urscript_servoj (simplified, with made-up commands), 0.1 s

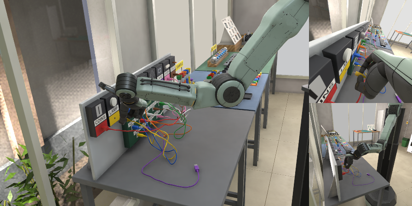R joints 13 32 73 -45 -105 119, 640 -296 1060, 28 -29 -92, -73 -69 0, 0, tips 22 42 128, 25 67 131, 8 54 75, -14 52 67. Torso joints 818. Base. Camera 825 767 1550, -26 -89 -36, -95 31 -8
servoj([0.2254, 0.5621, 1.2770, -0.7792, -1.8311, 2.0835])
rq_move(255)
set_thumb([0.022, 0.042, 0.128])
set_index([0.025, 0.067, 0.131])
set_middle([0.008, 0.054, 0.075])
set_ring([-0.014, 0.052, 0.067])
set_torso([0.818])
set_base([0.000, 0.000, 0.0000])

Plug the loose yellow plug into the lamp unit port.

servoj([0.2352, 0.5826, 1.2334, -0.7731, -1.8053, 2.0943])
set_thumb([0.026, 0.063, 0.117])
set_index([0.029, 0.048, 0.118])
set_middle([0.008, 0.054, 0.074])
set_base([0.000, 0.000, 0.0002])
